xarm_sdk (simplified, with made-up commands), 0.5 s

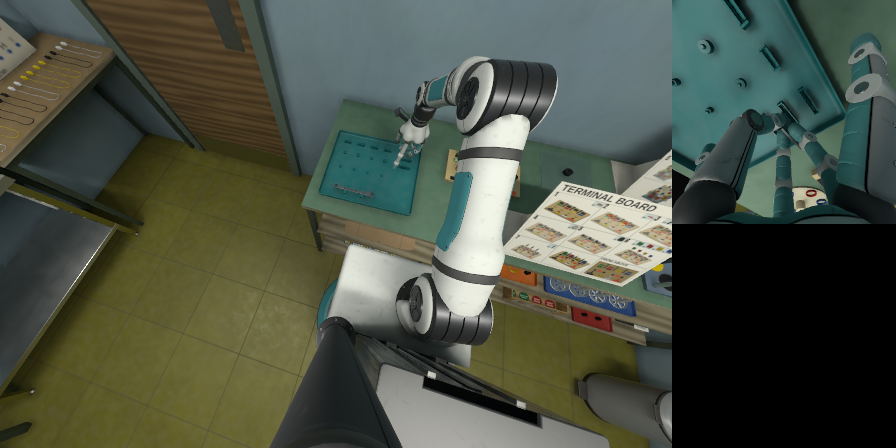R 669 100 69, 0 0 -100, 1 -100 0, 8, tips 0 -12 146, 101 -33 139, 8 10 147, -7 9 147, -97 -31 141. Base. Camera -3 203 818, 35 10 -93, 28 -96 0
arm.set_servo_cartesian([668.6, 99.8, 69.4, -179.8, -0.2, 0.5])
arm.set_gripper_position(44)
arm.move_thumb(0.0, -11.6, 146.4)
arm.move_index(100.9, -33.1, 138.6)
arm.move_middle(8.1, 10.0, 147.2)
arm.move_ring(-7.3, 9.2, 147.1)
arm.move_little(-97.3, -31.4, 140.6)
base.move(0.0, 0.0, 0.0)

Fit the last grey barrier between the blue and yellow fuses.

arm.set_servo_cartesian([668.4, 99.4, 84.1, -179.8, -0.1, 0.5])
arm.set_gripper_position(0)
arm.move_thumb(0.0, -8.3, 144.7)
arm.move_index(98.8, -32.5, 139.6)
arm.move_middle(3.3, 7.0, 144.7)
arm.move_ring(-1.9, 6.8, 144.0)
arm.move_little(-97.4, -31.3, 140.4)
base.move(0.0, 0.1, 0.0)
